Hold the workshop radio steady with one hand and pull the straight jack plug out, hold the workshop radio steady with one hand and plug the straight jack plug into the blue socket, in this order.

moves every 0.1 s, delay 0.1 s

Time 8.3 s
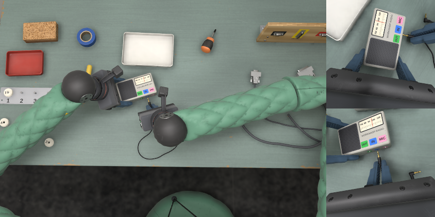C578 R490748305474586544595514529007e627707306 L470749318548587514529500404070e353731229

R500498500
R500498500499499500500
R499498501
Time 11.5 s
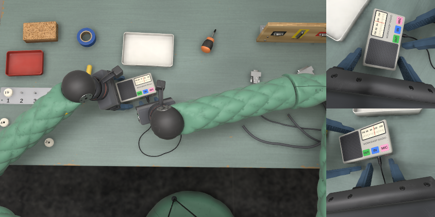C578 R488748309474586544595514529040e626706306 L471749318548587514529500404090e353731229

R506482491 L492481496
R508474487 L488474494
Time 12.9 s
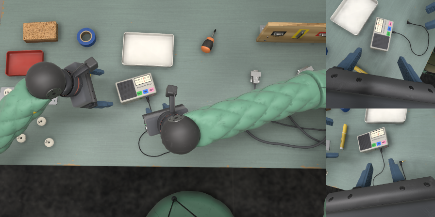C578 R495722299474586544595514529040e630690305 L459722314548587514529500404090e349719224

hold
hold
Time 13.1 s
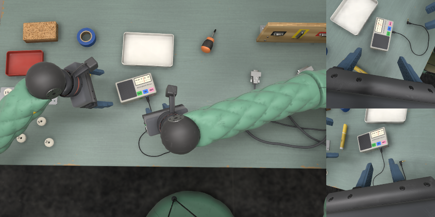C578 R495722299474586544595514529040e630690305 L459722314548587514529500404090e349719224

hold
hold
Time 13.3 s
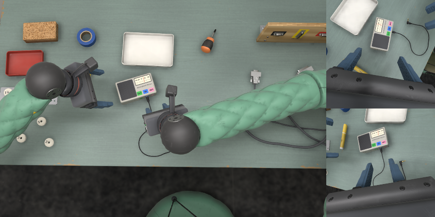C578 R495722299474586544595514529040e630690305 L459722314548587514529500404090e349719224

done
